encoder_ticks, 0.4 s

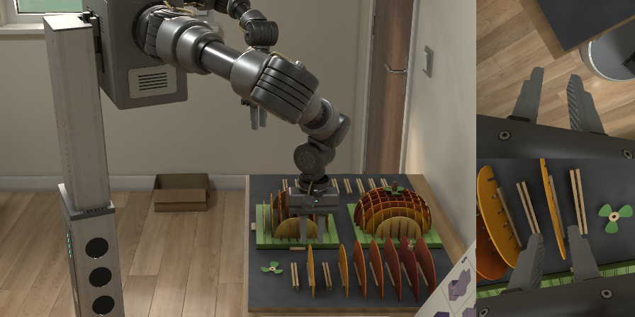R joints 77 78 -114 117 -58 -18 57, 312 -489 125, 0 0 -100, -92 40 0, 26. L joints 89 15 -112 107 -69 -7 114, 453 114 185, 0 0 -100, -92 -40 0, 26. Torso joints 887. Base. Camera -353 -1663 888, 35 85 -39, 92 -39 -2
2920,2937,755,3375,1393,1844,2699,26,3064,2221,777,3261,1261,1970,3342,26,887,0,0,2048

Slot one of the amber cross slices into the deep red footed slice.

2914,2936,753,3369,1402,1843,2696,26,3064,2221,777,3260,1261,1970,3342,26,887,0,0,2048
